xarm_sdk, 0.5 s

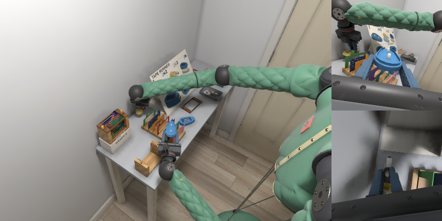R 934 -232 83, 11 -45 -89, -97 -24 0, 15. L 645 -52 172, 41 -91 5, -91 -41 0, 56. Camera 373 588 1048, 30 -63 -71, -88 -47 4
right.set_servo_cartesian([933.9, -232.3, 83.1, -179.8, -27.7, -76.1])
right.set_gripper_position(115)
left.set_servo_cartesian([645.1, -51.6, 172.4, -0.2, -87.0, 114.6])
left.set_gripper_position(432)

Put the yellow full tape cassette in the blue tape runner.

right.set_servo_cartesian([905.8, -198.5, 198.9, -179.7, -27.5, -66.6])
right.set_gripper_position(3)
left.set_servo_cartesian([645.0, -51.7, 172.5, -0.2, -86.9, 114.5])
left.set_gripper_position(359)
